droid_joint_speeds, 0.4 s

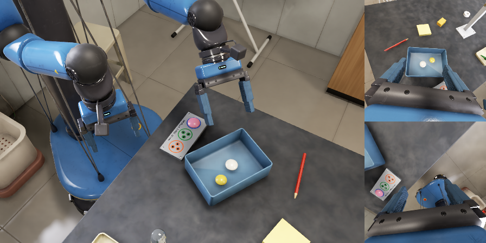R joints 1 0 114 0 -109 -151, 441 -223 911, 9 0 -100, -51 -86 -4, 94. L joints -22 18 89 7 -64 169, 639 -38 964, 59 -36 -72, -53 -85 0, 94. Torso joints 738. Camera 834 -479 1543, -37 49 -79, 80 60 0

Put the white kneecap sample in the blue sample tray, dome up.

done
